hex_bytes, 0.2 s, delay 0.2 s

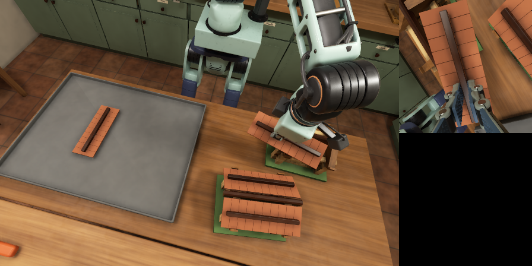R 254 458 273, 17 94 29, -48 34 -81, 11. Base. Camera 671, 7 87 49, 100 -8 0

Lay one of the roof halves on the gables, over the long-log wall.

9C27BA8BB85479B713FFE800800800
